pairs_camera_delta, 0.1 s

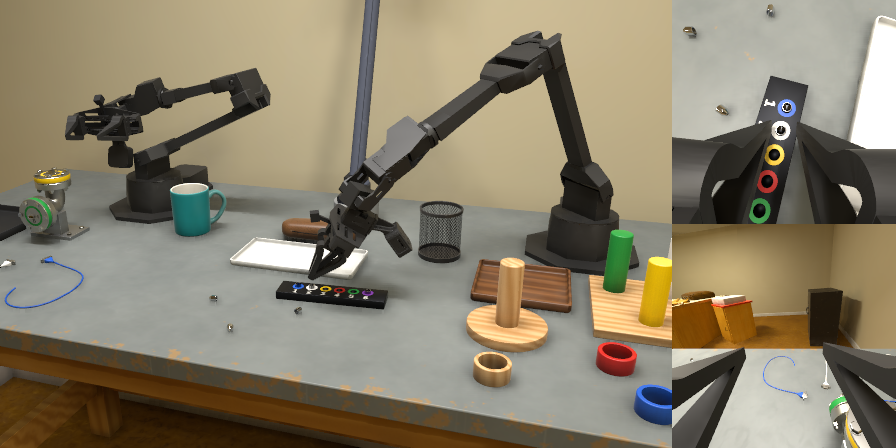R -498 -172 1307, -16 45 -88, -99 -3 17, 66. L -34 80 1109, -50 80 32, 2 -36 93, 21. Camera 506, -1 -94 -35

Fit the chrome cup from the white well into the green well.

R: position x=+0 y=+0 z=+0 rotation rx=+0.1 ry=+0.1 rz=-0.1 | L: position x=-1 y=+0 z=+0 rotation rx=+0.0 ry=+0.1 rz=+0.0 grip=-1
